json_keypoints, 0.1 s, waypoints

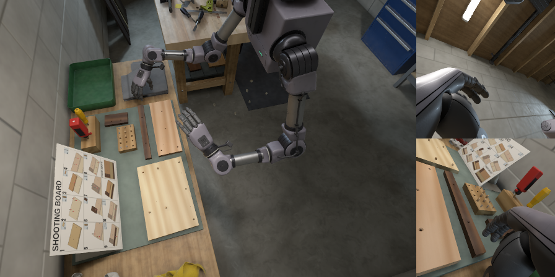R 583 -207 96, 4 9 -100, 72 69 9, 80, tips 15 -1 125, 25 94 126, 5 95 125, -15 95 122, -38 93 107. L 406 195 343, 34 -91 -22, -24 14 -96, 80, tips 15 1 124, 25 -94 126, 5 -94 125, -15 -94 122, -37 -90 109. Base. Camera 486 715 1109, -15 -47 -87, -97 25 2
{"right": {"points": [577.9, -217.4, 215.1, 547.0, -241.2, 91.1, 618.6, -172.0, 100.2], "thumb": [14.8, -0.5, 124.6], "index": [24.8, 94.1, 125.6], "middle": [5.0, 94.8, 125.4], "ring": [-15.1, 94.9, 121.7], "little": [-37.8, 93.3, 107.1]}, "left": {"points": [364.7, 304.3, 369.7, 393.7, 201.8, 295.1, 417.7, 187.5, 391.4], "thumb": [14.8, 1.0, 124.5], "index": [24.8, -94.0, 125.6], "middle": [5.0, -94.5, 125.3], "ring": [-15.0, -94.1, 121.7], "little": [-37.1, -90.1, 108.6]}, "base": [0.0, 0.0, 0.000]}

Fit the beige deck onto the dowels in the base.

{"right": {"points": [564.7, -208.6, 214.6, 539.9, -234.1, 89.8, 599.3, -155.5, 101.3], "thumb": [14.8, -0.3, 124.6], "index": [24.9, 93.9, 125.6], "middle": [5.0, 94.6, 125.4], "ring": [-15.4, 94.2, 121.7], "little": [-38.0, 93.4, 107.0]}, "left": {"points": [395.1, 287.3, 348.7, 414.7, 201.5, 253.0, 438.0, 164.8, 342.8], "thumb": [14.5, 0.5, 124.2], "index": [24.9, -94.2, 125.6], "middle": [5.0, -94.6, 125.3], "ring": [-15.1, -93.9, 121.7], "little": [-37.5, -93.6, 107.0]}, "base": [-0.1, 0.1, 0.000]}
